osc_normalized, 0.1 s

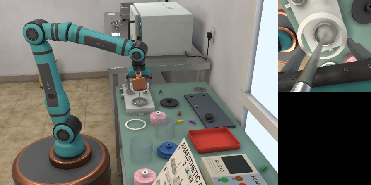R 493 16 144, -2 21 -98, 100 9 0, 106. Base. Camera 685 -1605 849, -11 90 -41, 99 11 -1

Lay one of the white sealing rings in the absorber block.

[0.000, 0.000, -0.103, 0.000, 0.000, 0.000, -0.89, 0.000, 0.000, 0.000]
